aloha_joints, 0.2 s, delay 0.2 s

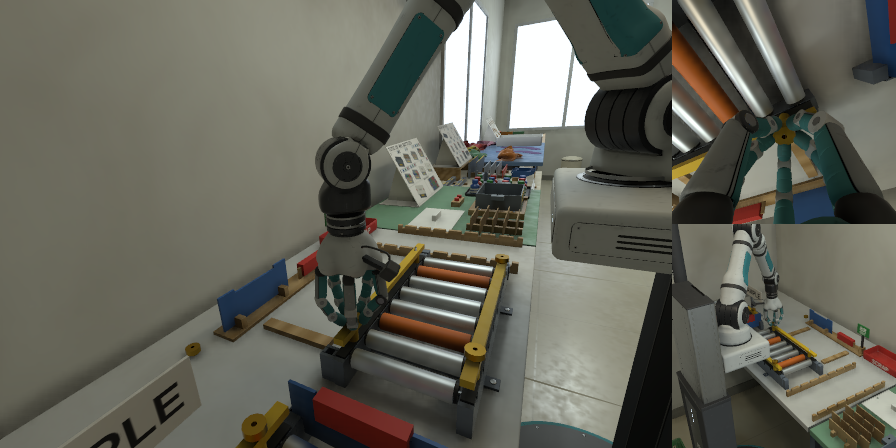R joints -41 33 111 0 36 32, 434 329 102, 0 0 -100, 99 17 0, 21, tips 0 -18 146, 18 -6 147, 12 14 146, -10 15 146, -18 -6 146. Torso joints 717. Base. Camera 192 740 421, 51 -80 -31, -85 -51 -8
[-0.721, 0.578, 1.929, -0.005, 0.632, 0.554, 0.13, 0.000, -0.018, 0.146, 0.018, -0.006, 0.147, 0.012, 0.014, 0.146, -0.010, 0.015, 0.146, -0.018, -0.006, 0.146, 0.717, 0.000, 0.000, 0.000]

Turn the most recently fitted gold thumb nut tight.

[-0.721, 0.578, 1.928, -0.004, 0.635, 1.396, 0.04, 0.000, -0.006, 0.140, 0.000, 0.000, 0.137, -0.002, 0.001, 0.136, 0.000, -0.001, 0.136, -0.001, 0.000, 0.136, 0.717, 0.000, 0.000, 0.000]
